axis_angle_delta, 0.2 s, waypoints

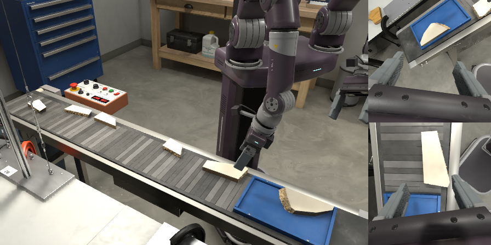R 307 -325 96, -23 -24 -94, -72 69 1, 80. L 400 -37 229, 34 -60 -72, -90 0 -43, 94. Base. Camera 897 -781 703, -76 33 -55, 40 92 1

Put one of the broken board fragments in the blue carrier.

right position: -3.3 -2.0 -0.8; rotation: -0.69 0.68 -0.27 1.5
left position: 0.0 0.0 0.0; rotation: 0.72 -0.42 0.55 0.1
base: 0.0 0.0 0.0
